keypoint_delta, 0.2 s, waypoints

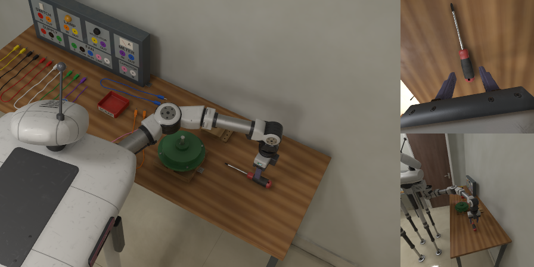R 352 1492 1028, 0 100 0, 51 0 86, 54. Base. Camera 1569, 6 78 62, 100 -8 0

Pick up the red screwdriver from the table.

R500503500500499499500499499 B500500500
